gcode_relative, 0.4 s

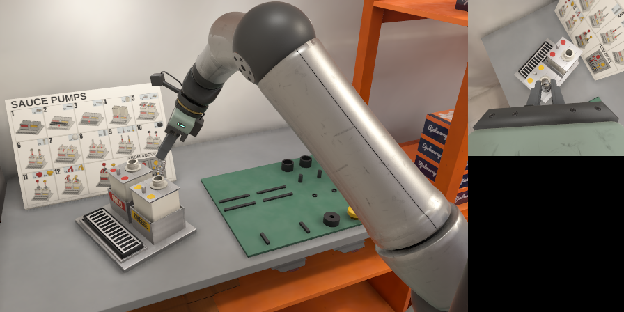R 643 232 1021, 20 48 -85, 92 -39 0, 18. Camera -176 382 1458, 81 -32 -48, -37 -93 -1

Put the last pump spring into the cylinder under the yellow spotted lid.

G91 G1 X-1.8 Y7.3 Z-4.1 A0.0 B0.0 C0.0 S12.3
